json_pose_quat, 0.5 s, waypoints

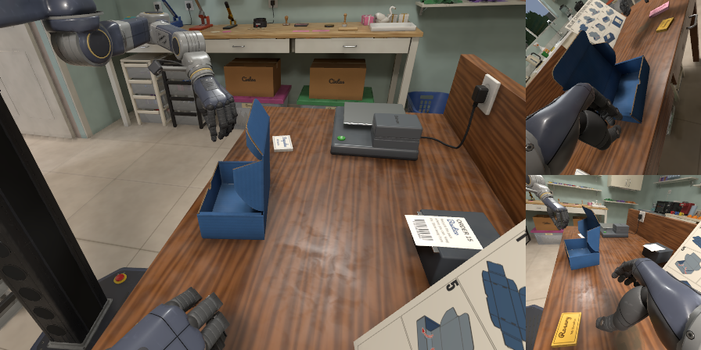R 451 -371 129, -26 54 -80, 67 69 26, 78, tips 15 0 124, 21 93 125, 4 93 125, -13 94 122, -28 93 108. L 396 141 126, 7 -10 -99, -60 79 -12, 5, tips 12 -31 122, 22 -51 126, 4 -51 126, -12 -51 122, -28 -53 109. Base. Camera 589 -541 448, -10 84 -54, 100 9 -4
{"right": {"position": [0.451, -0.371, 0.129], "rotation": [0.225, -0.320, -0.892, -0.225], "gripper": 0.078, "thumb": [0.015, 0.000, 0.124], "index": [0.021, 0.093, 0.125], "middle": [0.004, 0.093, 0.125], "ring": [-0.013, 0.094, 0.122], "little": [-0.028, 0.093, 0.108]}, "left": {"position": [0.396, 0.141, 0.126], "rotation": [0.017, -0.316, 0.947, -0.060], "gripper": 0.005, "thumb": [0.012, -0.031, 0.122], "index": [0.022, -0.051, 0.126], "middle": [0.004, -0.051, 0.126], "ring": [-0.012, -0.051, 0.122], "little": [-0.028, -0.053, 0.109]}, "base": [0.000, 0.000, 0.000]}

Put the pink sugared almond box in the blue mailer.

{"right": {"position": [0.434, -0.435, 0.128], "rotation": [0.144, -0.203, -0.958, -0.142], "little": [-0.028, 0.095, 0.107]}, "left": {"position": [0.413, 0.179, 0.130], "rotation": [0.009, -0.477, 0.878, -0.035], "gripper": 0.000, "thumb": [0.014, -0.046, 0.119], "index": [0.021, -0.043, 0.123], "middle": [0.004, -0.047, 0.124]}}
